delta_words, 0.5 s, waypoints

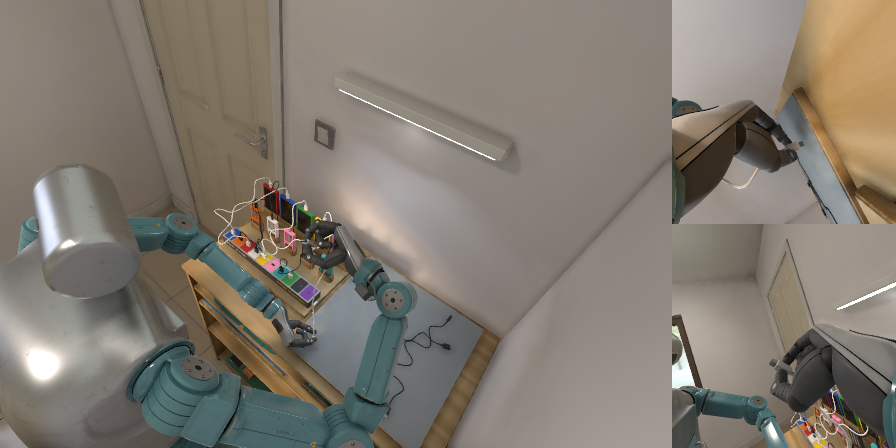R -20 549 481, -95 27 17, 3 -45 89, 0, tips 18 36 106, 19 53 107, 6 45 63. L 20 1000 503, 89 42 15, -12 -9 99, 0, tips 15 -37 124, 17 -57 125, 6 -44 66. Base. Camera 1843, 6 71 70, 100 -9 0

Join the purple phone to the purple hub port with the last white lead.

R right 0t503519489i504482487m500500500 L left 8 up 33 near 4 tipnear 3 ccw 16 tipleft 1 open 1t503478490i504524489m500499497 B500500500
